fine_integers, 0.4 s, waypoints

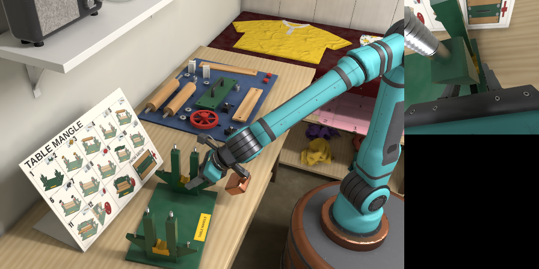R 613 371 72, 67 7 -74, 11 -99 1, 43. Base. Camera 299 1205 934, 25 -75 -61, -94 -33 1
61259,37075,7162,-28964,-1685,-11117,4313,0,0,0

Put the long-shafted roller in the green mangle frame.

56911,35913,15246,-28874,-1288,-10958,4313,-5,-14,1
